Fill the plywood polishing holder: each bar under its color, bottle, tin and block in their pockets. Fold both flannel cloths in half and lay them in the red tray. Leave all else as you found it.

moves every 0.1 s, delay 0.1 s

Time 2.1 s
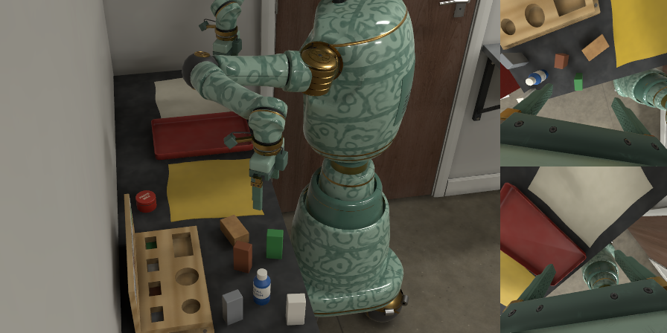C539 R482765694500600499535501593110e513702759 L509755539500600501536499593110e469707599

hold
R496501501
R488502502
R475505504
R463507506 L501499500
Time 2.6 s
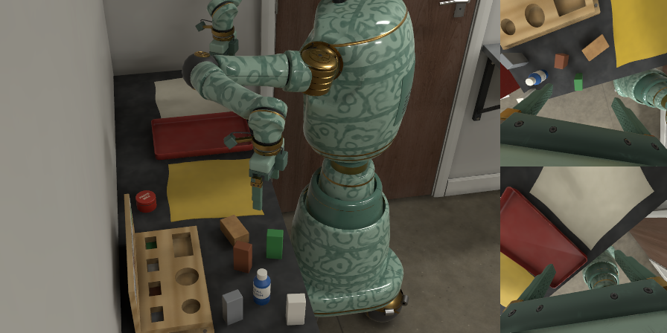C539 R478766695500600499535501593110e513703758 L509756539500600500536499593110e469707599

R457509507
R455509507
R462507507501500501500
R473505505
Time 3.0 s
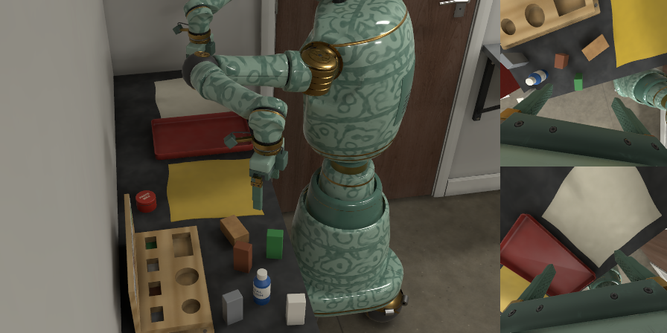C539 R459770698501600499536501593110e510707750 L509755539500600500536500593110e469707599

R484502503
R494500501
hold
hold
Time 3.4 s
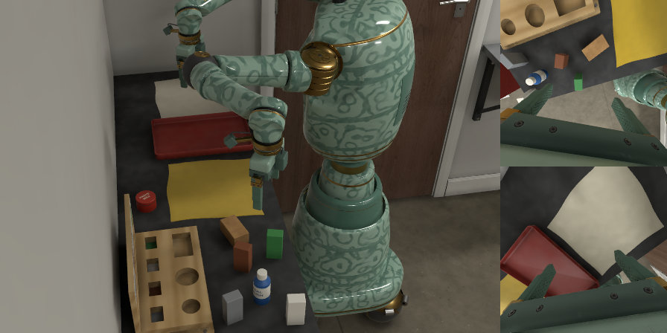C539 R453771698500600500536500593110e508709744 L509755539500600500536499593110e469707599

B500501501
B499505509
B497512522
B495520536
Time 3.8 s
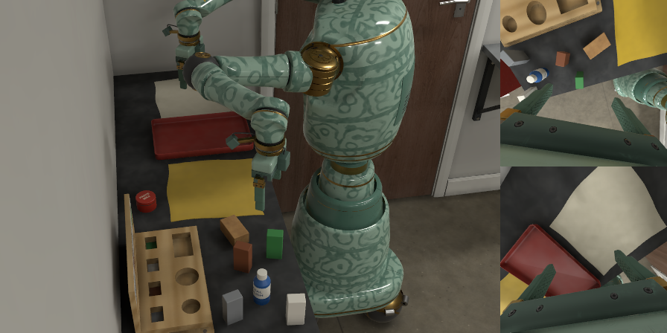C539 R453771695500600499534501594110e508709743 L511755537500600500534500594110e470707597

B493527548
B491533558
B490537566
B489540571
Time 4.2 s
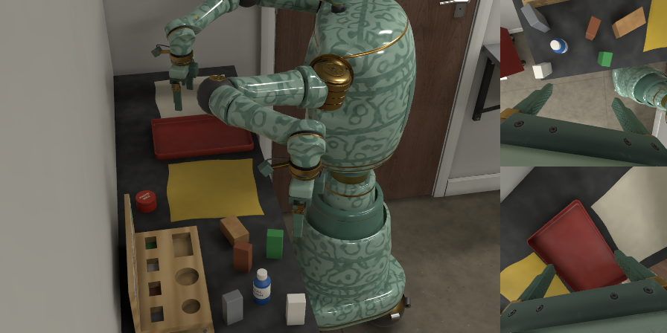C539 R450771661500600500519500598110e497709721 L532755514500600500519500598110e480707570

B488541572
B488540570
B489537566
B491533559
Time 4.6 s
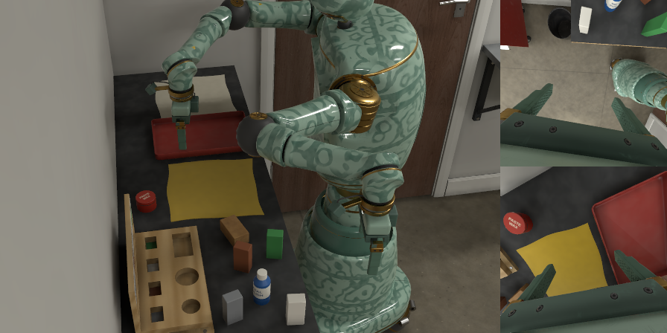C539 R455771614500600500497500600110e488709683 L566756488500600501498499600110e504707532

B493527549
B495520536
B497512522
B499505509
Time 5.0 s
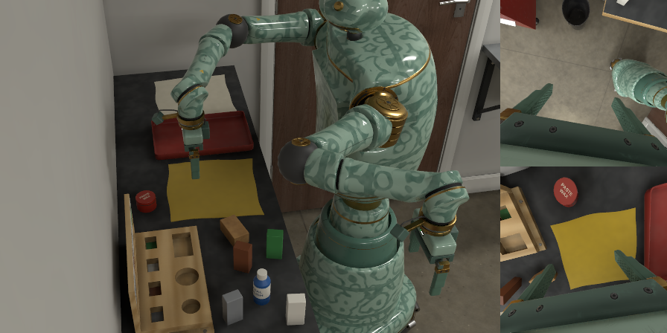C539 R463771586500600500484500599110e487709656 L591756477500600501484499599110e525707509

hold
hold
hold
hold
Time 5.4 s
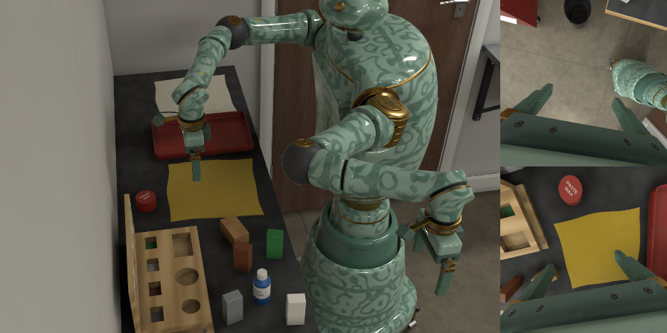C539 R463771585500600500483500599110e487709653 L591755477500600500483500599110e527707507

hold
L499500503501500500500
L496501508504499501500
L493502514508497501500
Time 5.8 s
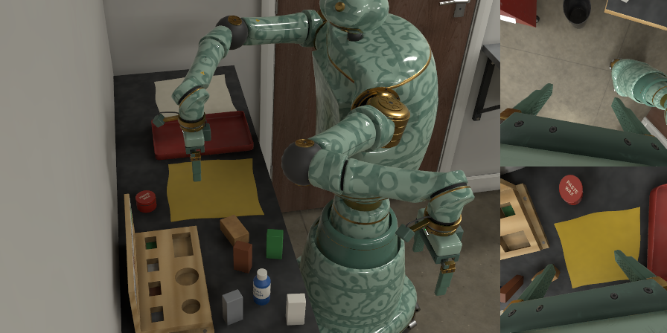C539 R463771585500600500483500599110e487709653 L591756477500600502483498599110e527707507

L490502520511496501500e496490507
L487501527515495501500e494485510
L485498533519495500500e493483512
Re500500500 L484494538522495498500e493482514
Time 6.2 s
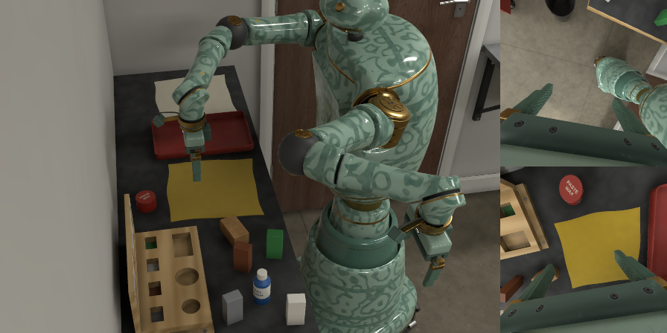C539 R463771585500600500483500599110e487709653 L586756487498598521477479595110e525703511

L486488542524496496500e493479517
L488482544525497493500e494475520
L492475544526499489500e495474522
L497468542526502485500e496474524
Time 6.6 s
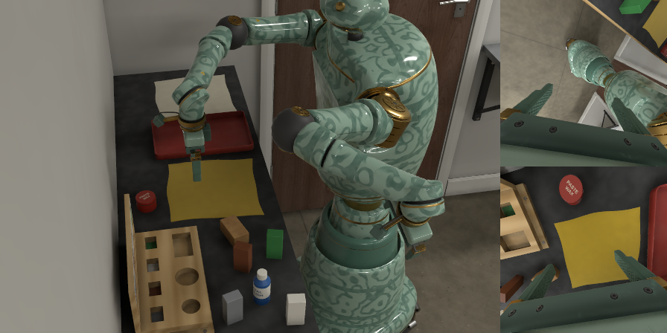C539 R463771585500600500483500599110e487709653 L580750505504584554469450581110e522694518

L503461537525504481500e499470526
L509455531522507478500e502469527
L514451523519511475500e504469529
L517447514515514472500e506471530
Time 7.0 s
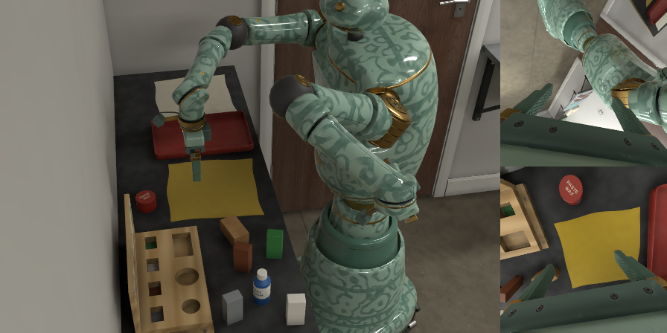C539 R463771585500600500483500599110e487709653 L582733520530556577457436564110e521682529

L519445505510516470500e508473530
L519445498505518469500e509475530
L518445492500520470500e511476530
L515446487497521471500e512478529
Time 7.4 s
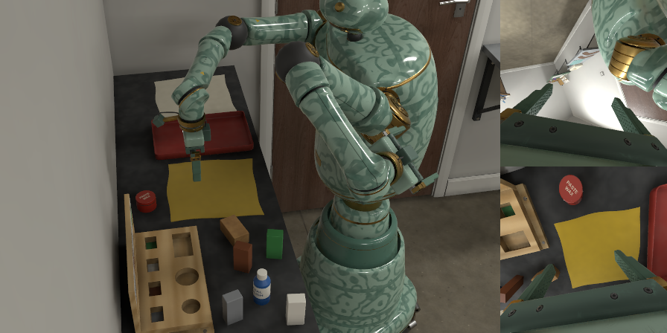C539 R463771585500600500483500599110e487709653 L589709521568525569448451569110e524670543

L510448485494520473500e513482527
L506451483492519476500e513484526
L503455484491519478500e512487523
L501460486490517481500e511489521
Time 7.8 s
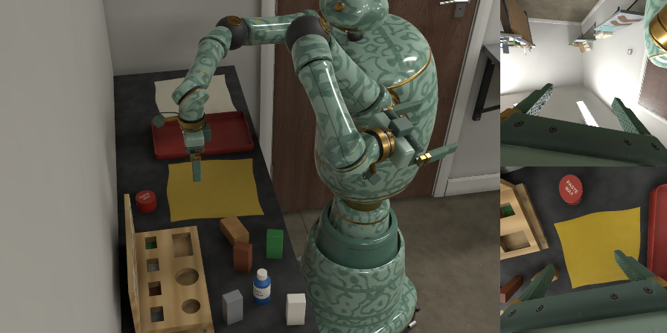C539 R463771585500600500483500599110e487709653 L593687515590501544457478588110e530661555

L499465489490515484500e510492518
L498471491492512487500e508494514
L498479494494509490500e506496510
L499487496496506494500e504497506
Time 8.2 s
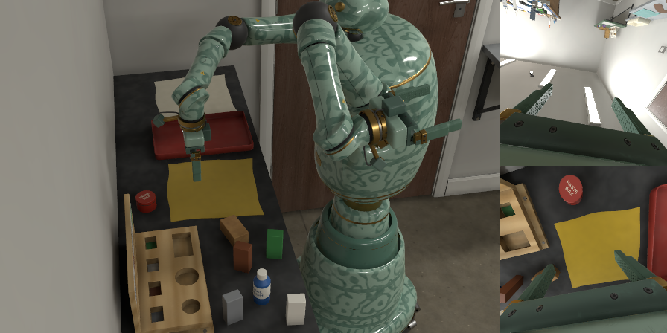C539 R463771585500600500483500599110e487709653 L592673510595485526474498596110e534657563

L500493499
hold
hold
hold
hold
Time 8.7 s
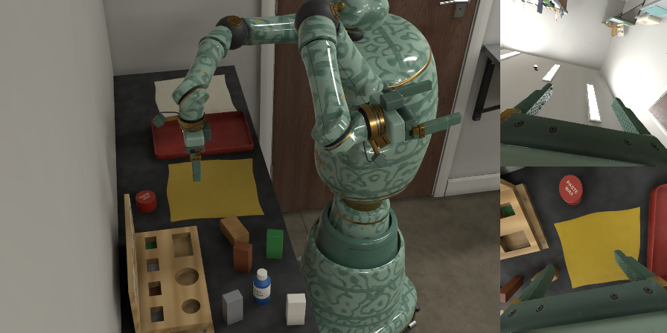C539 R463771585500600500483500599110e487709653 L592671510596482523477502597110e535656565

L501501501
L502502501499499501500
L503503502499498502500
L505504504499498503500
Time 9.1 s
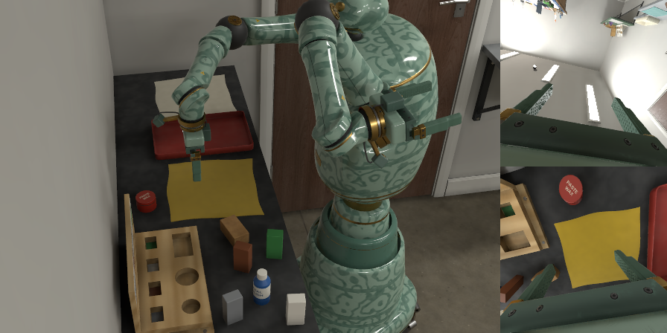C539 R463771585500600500483500599110e487709653 L592671510596483524476502597110e535656565

L506505505499497503500e500500500
L507507506499497504500e498501499
L507509506499496506500e499500498
L507510507498495507500e501500498
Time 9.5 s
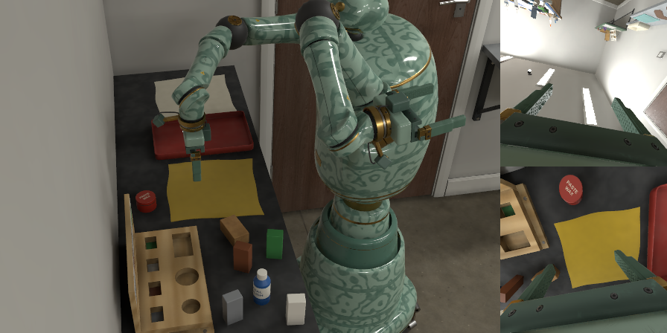C539 R463771585500600500483500599110e487709653 L594674512595489528472502596110e535656564

L508511508497494507500e501500497
L508512510497494507500e501499497
L508514511497493508500e501499497
L508516511496493510500e501500496
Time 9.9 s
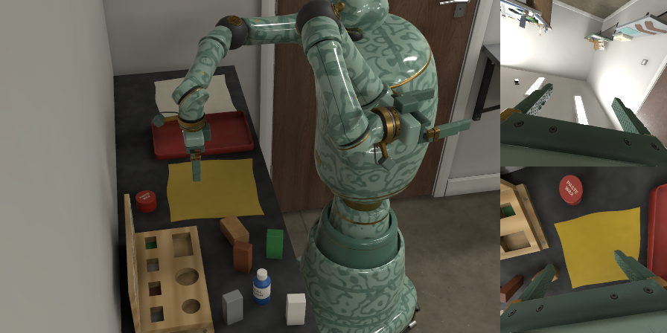C539 R463771585500600500483500599110e487709653 L598679516593500537463502593110e535656563

L507517511495492510500e501500496
L506518512495491510500e501499496
L506520513494491511500e501499496
L505521513493490512500e501499496
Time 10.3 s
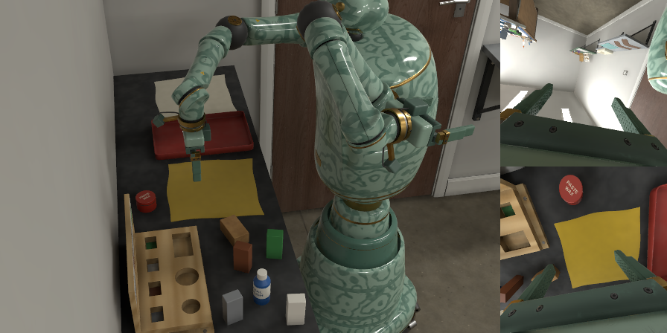C539 R463771585500600500483500599110e487709653 L601687521586517548451503587110e536656561

L503522512492490513500e502499495
L501523511491489513500e502499495
L499524511490488513500e502499495
L497525509489488514500e502500495
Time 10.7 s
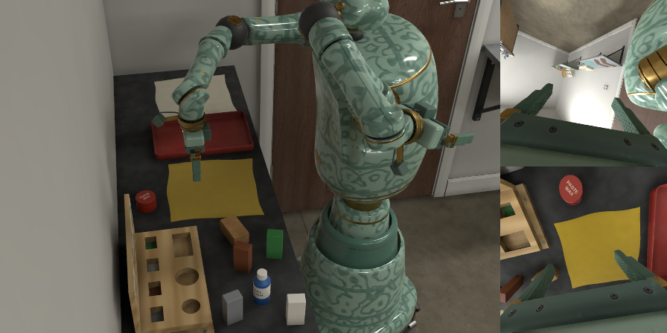C539 R463771585500600500483500599110e487709653 L601698526572539557437503578110e536655559

L495525508488487514500e502500495
L494524505487486514500e502499494
L492524502486486514500e503499494
L491523499484485513500e503499495
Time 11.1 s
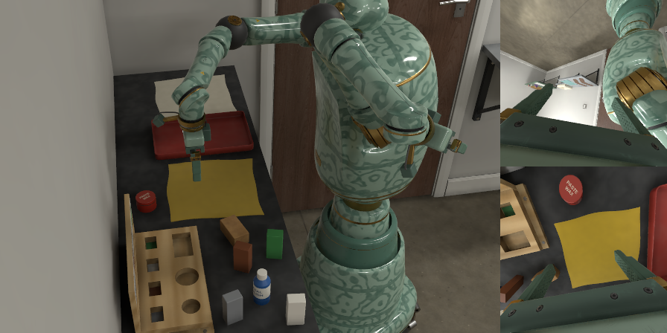C539 R463771585500600500483500599110e487709653 L599709529550563560422501563110e537655557

L490522496483484513500e502499495
L489520492482484513500e502499494
L489518487480483513500e502499495
L490515483479482512500e503499495
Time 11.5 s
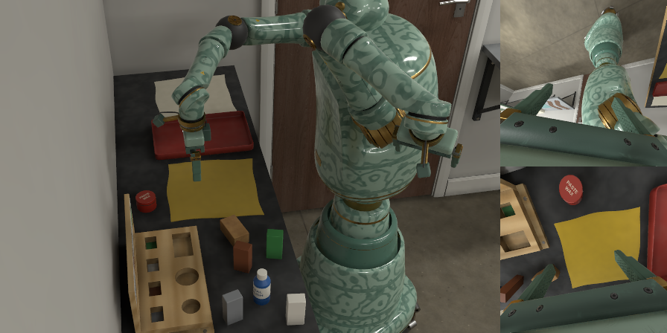C539 R463771585500600500483500599110e487709653 L594718526521585548409499542110e538655554

L492512478478481511500e503499495
L494508474476480510500e502500494
L498504471475479510500e502500494
L502499467474479509500
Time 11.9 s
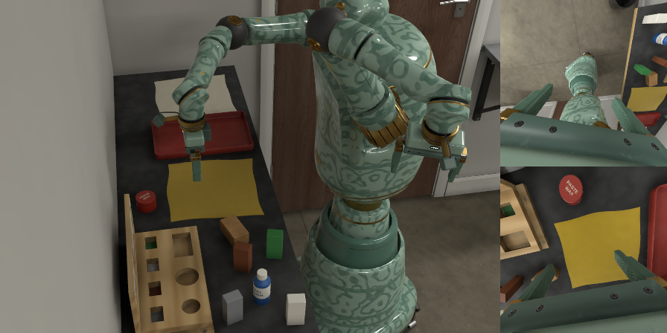C539 R463771585500600500483500599110e487709653 L591723516496598518401493515110e539655551

L507493464473478507500
L514487463472478505500
L523482464472479502500
L532477465472481496500
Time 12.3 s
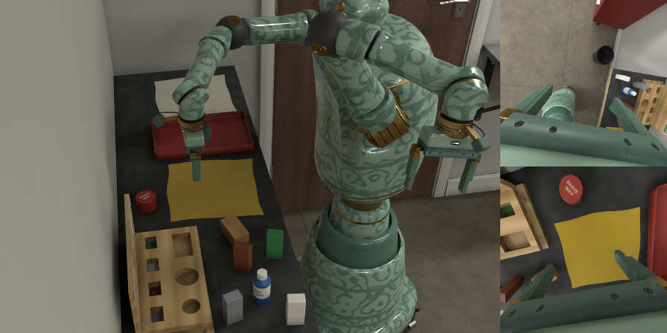C539 R463771585500600500483500599110e487709653 L596719500488596475402484487110e540655548

L542472468473484487500
L552467473477489471500
L557464480488496454500
L552462488503502442500
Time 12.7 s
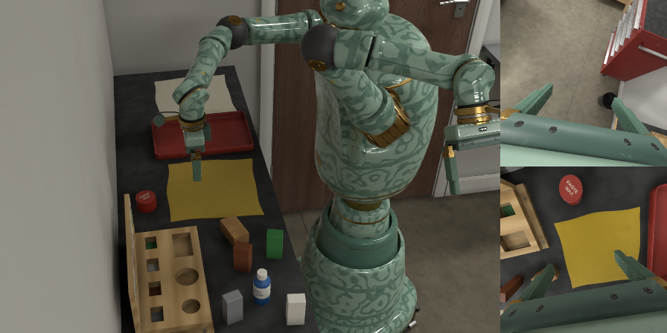C539 R463771585500600500483500599110e487709653 L615706487522579443404506471110e536660541

L543459493516504437500
L533453496524503437500
L523445498528500438500e478560468
L512437499531496438500e485562469
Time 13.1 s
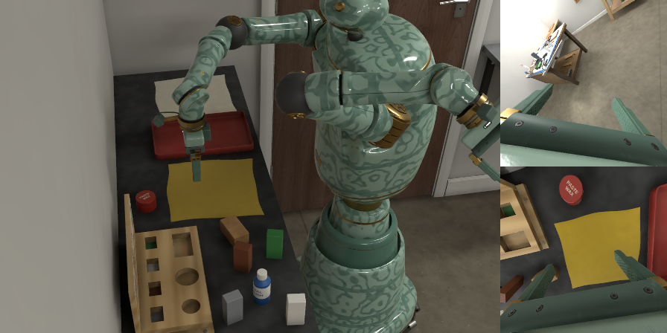C539 R463771585500600500483500599110e487709653 L633688484579543456447584489110e524679528

L500431498534492438500e492563471
L487428499534486439500e501562471
L478431501532480442500e508559472
L475438505529475447500e516549473
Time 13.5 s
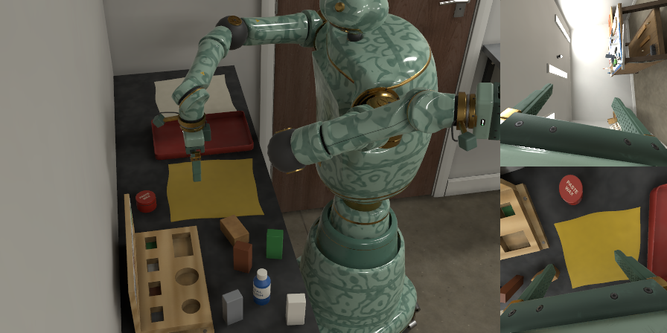C539 R463771585500600500483500599110e487709653 L631658484594477476531588536110e520705515

L480450513523470454500e523538473
L489462524516466461500e527526474
L497473533511464468500e530515475
L505484542507461474500e534507475
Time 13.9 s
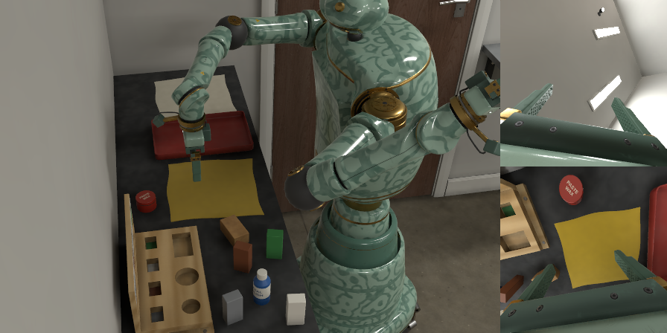C539 R463771585500600500483500599110e487709653 L624638491568427499547543577110e529721504

L509493549504458479500e537501476
L509501554502456482500e539496478
L505508554501453485500e539494481
L497513551500450487500e541496483
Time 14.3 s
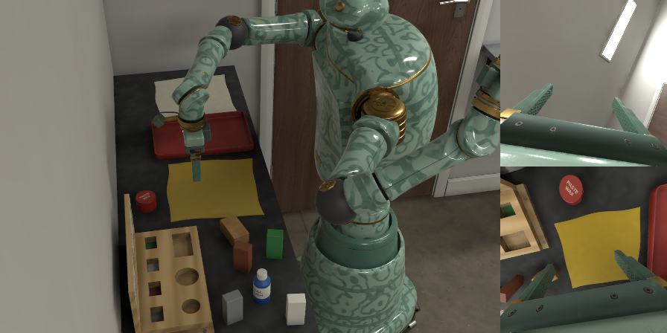C539 R463771585500600500483500599110e487709653 L626635513534410527501529596110e544722494

L486514544499446487500e541497485
L472511533498442486500e541496488
L453503519496437483500e541498491
L427493499490433477500e536504493
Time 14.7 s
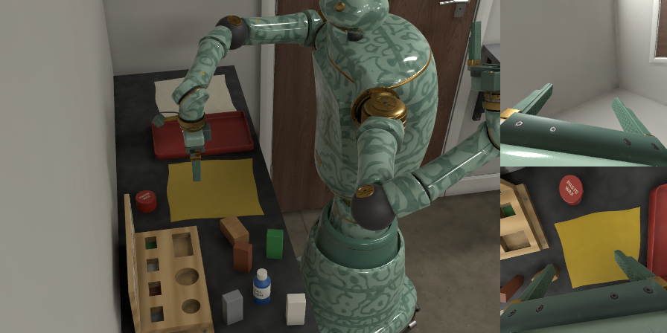C539 R463771585500600500483500599110e487709653 L617640530485408537436538567110e561720488

L401488479483435470500e528505496
L384494465476444464500e518505498
L374508458469454459500e513505499
L371530457463463454500e508505499
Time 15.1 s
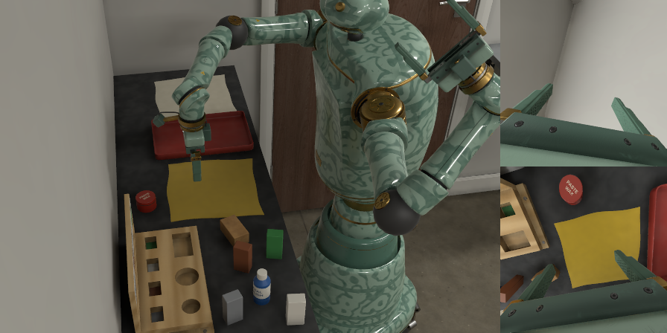C539 R463771585500600500483500599110e487709653 L572637520421441516439578484110e573722487

L378552461460474452500e502502500
L398565473461486455500e498502500
L423566490466495461500e494500500
L447557508473501470500e491496501
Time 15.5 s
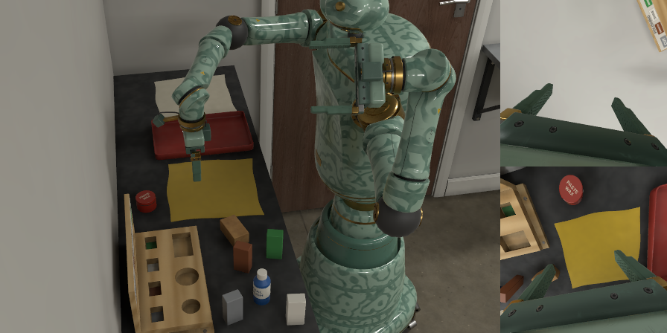C539 R463771585500600500483500599110e487709653 L523660506401511501507569427110e573723487

L465544522480505477500e489494501
L477534531483506482500e485489502
L484529534484505485500e483486503
L487527534484505486500e485484503
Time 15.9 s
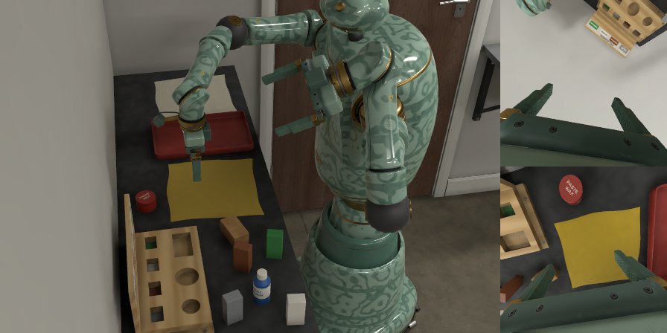C539 R463771585500600500483500599110e487709653 L508679516410543498520538410110e568721487

L491525532484505487500e484483504
L494524528483505488500e486483504
L496524524482505489500
L499523521481504489500
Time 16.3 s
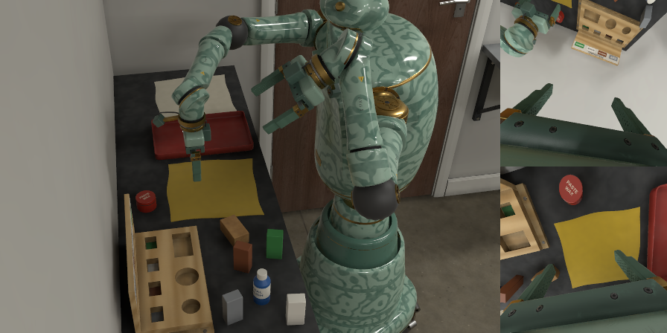C539 R463771585500600500483500599110e487709653 L504690529420559491518509402110e562714489

L501522518481503490500
L502521513481502491500
L503520509482500491500
L505519505485497492500
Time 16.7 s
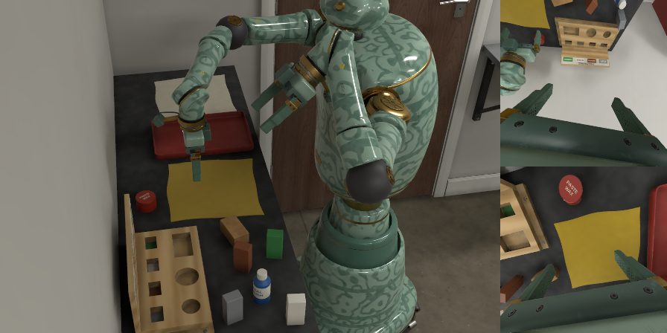C539 R463771585500600500483500599110e487709653 L504700536429565475514478403110e558705491

L506520501491492494500
L505521497502483497500
L504520494513474502500
L502519493519468507500
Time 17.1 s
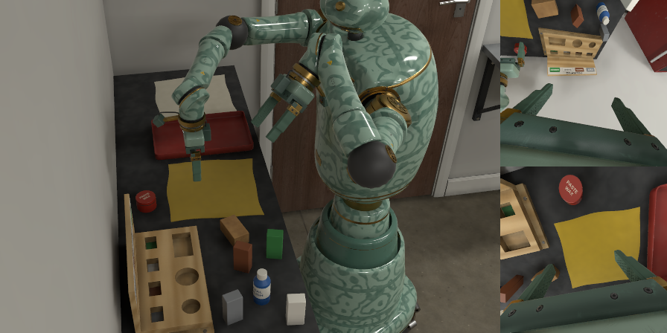C539 R463771585500600500483500599110e487709653 L506709536440568458530471409110e558697493

L502517493522466510500e502497501
L501516494523466511500
L500515494523465512500
L500514495523465512500
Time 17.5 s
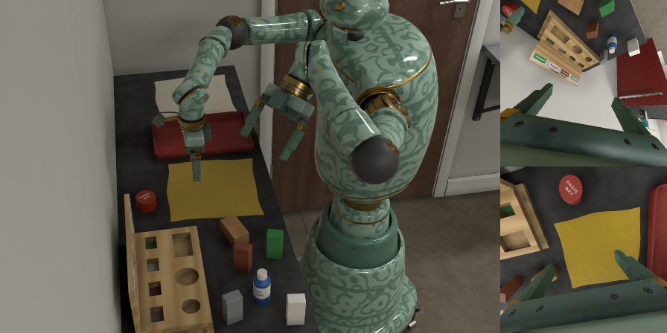C539 R463771585500600500483500599110e487709653 L506717533452575454574506433110e560695493

L500513496522465513500e503502499
L500513495520465513500e501503500
L499513495519465512500e502502499
L499512496518466512500e502502499
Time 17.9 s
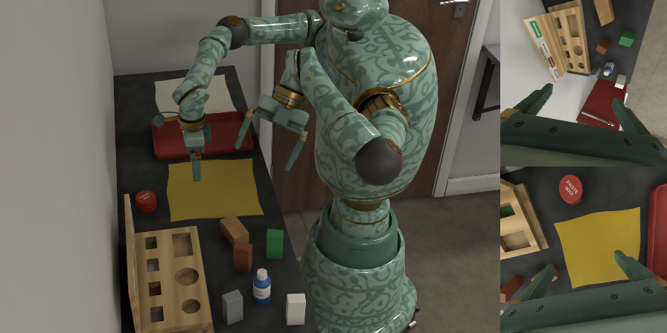C539 R463771585500600500483500599110e487709653 L506723530462581456592537487110e561695493

L500512496516466511500e502501499
L500512496515466511500e502501499
L500511496514467511500
L500511496514468510500
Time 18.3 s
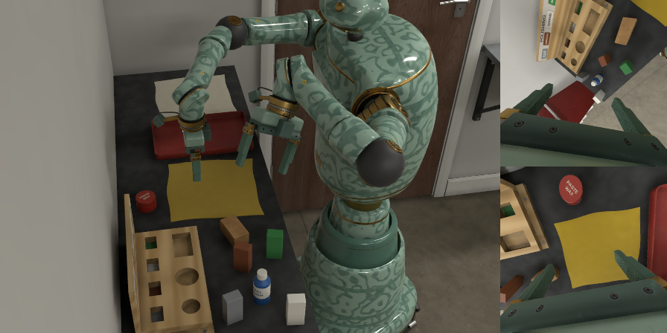C539 R463771585500600500483500599110e487709653 L505729528469586458576548543110e562696493

L500511497513468510500
L499511496511469510500
L499510496511470509500
L500510496510470509500
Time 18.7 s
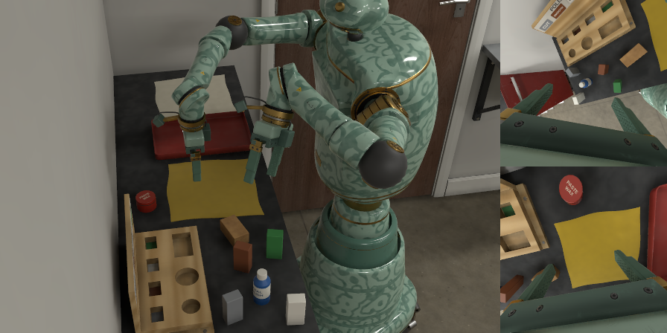C539 R463771585500600500483500599110e487709653 L505734526476589461539545580110e563696492

L500509497509471508500
L500509497509473508500
L500509497508474508500
L500509496507474507500
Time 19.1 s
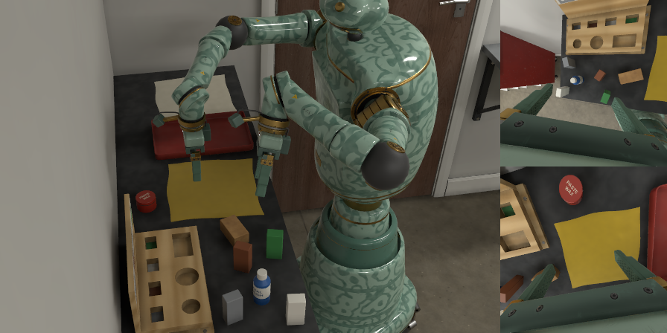C539 R463771585500600500483500599110e487709653 L504738525480591465495535594110e565697492

L500508497507475506500
L500507497506477506500
L500507497505478506500
L500507497505479506500
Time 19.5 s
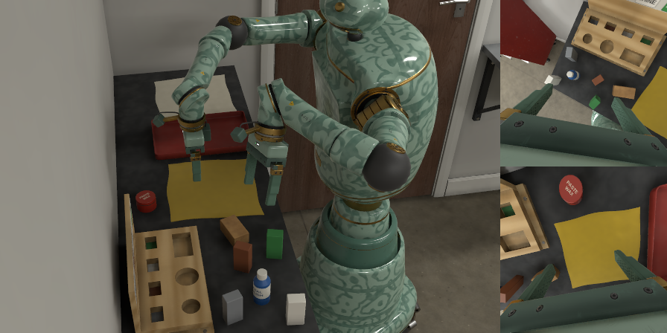C539 R463771585500600500483500599110e487709653 L504742523484593467457524587110e565697491

L500507497505480505500
L500507497504481505500
L500506498504483504500
L500505498503484504500
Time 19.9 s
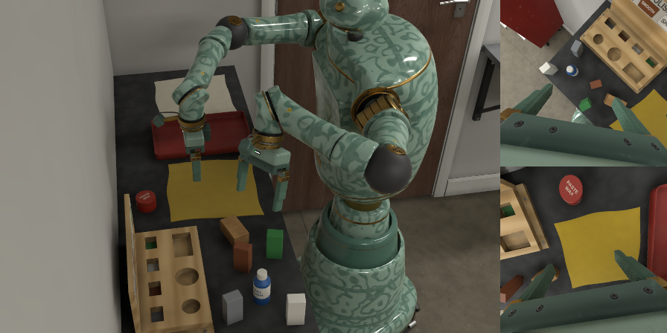C539 R463771585500600500483500599110e487709653 L504746522487594469431514571110e566698491

L500504498503485504500
L500504498503486503500
L500504498503487503500
L500504499502489503500
